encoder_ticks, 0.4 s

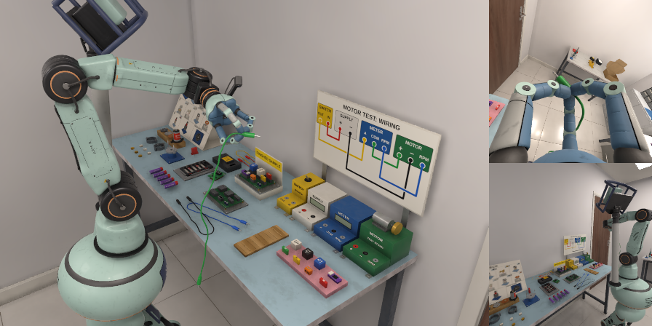R joints -11 -23 124 -79 79 -166, 326 -182 565, 32 -91 -26, -94 -33 0, 2, tips 0 -8 130, 9 3 133, -9 3 133. Torso joints 299. Base. Camera 126 -1101 998, 19 86 -48, 97 -23 -2
1919,1784,3459,1154,2943,163,2,0,-8,130,9,3,133,-9,3,133,299,0,0,2048

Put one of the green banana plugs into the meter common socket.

1919,1785,3458,1154,2942,163,0,0,-6,129,0,0,127,1,-1,126,299,19,-23,2133
